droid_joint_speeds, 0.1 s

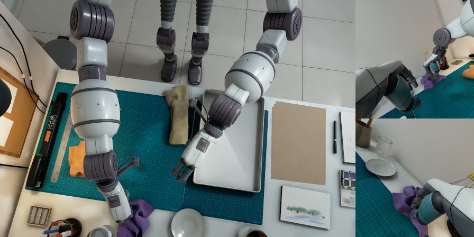R joints 70 8 -40 38 38 -44 -3, 974 -92 37, 4 1 -100, 95 32 5, 0, tips 21 51 151, 30 69 154, 6 67 153. L joints 40 24 -30 92 27 -35 20, 820 78 124, 39 -34 -86, -86 19 -47, 30, tips 21 -32 153, 30 -83 155, 6 -83 155. Torso joints 527. Base. Camera 924 79 1038, -29 -3 -96, -14 99 1

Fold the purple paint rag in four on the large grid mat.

[-0.09, 0.07, 0.08, 0.23, -0.03, -0.03, 0.03, 1.00, 0.000, 0.000, 0.000, 0.000, 0.000, 0.000, 0.000, 0.000, 0.000, 0.00, 0.00, 0.00, 0.00, 0.00, 0.00, 0.00, 0.75, 0.000, 0.000, 0.000, 0.000, 0.000, 0.000, 0.000, 0.000, 0.000, 0.001, 0.000, 0.000, 0.00]
